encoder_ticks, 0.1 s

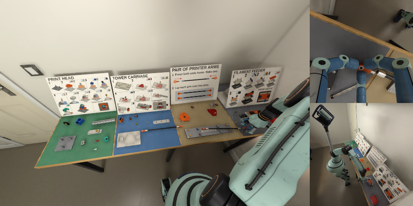R joints 58 49 86 8 42 -146, 288 -491 16, 0 0 -100, 13 99 0, 11, tips 0 -14 132, 12 7 132, -12 7 132. Torso joints 300. Base. Head -8 50. Camera 47 200 696, 64 -9 -77, -14 -99 0
2709,2601,3026,2138,2531,381,11,0,-14,132,12,7,132,-12,7,132,300,0,0,2048,1958,2617

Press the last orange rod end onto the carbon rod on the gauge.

2708,2601,3031,2138,2524,384,0,0,-13,132,9,6,131,-9,5,131,300,0,0,2048,1960,2617
